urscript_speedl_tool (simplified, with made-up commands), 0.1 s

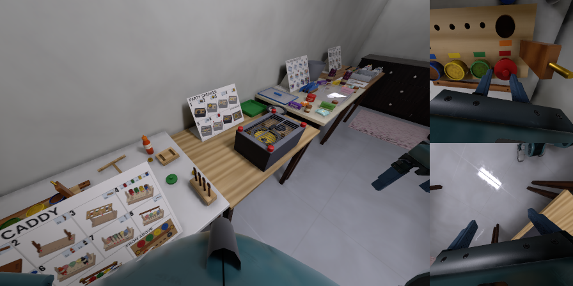R 474 321 193, 0 100 0, -100 0 4, 110. L -720 488 133, 0 100 1, -84 0 -53, 38. Base. Camera 605, 0 67 74, 100 0 0

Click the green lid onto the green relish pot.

right: speedl(in_tool([0.000, 0.000, 0.000, 0.00, 0.00, 0.00]), a=5)
right: rq_move(0)
left: speedl(in_tool([-0.084, -0.224, -0.134, 0.00, 0.00, 0.00]), a=5)
left: rq_move(152)
set_base([0.000, 0.000, 0.00])
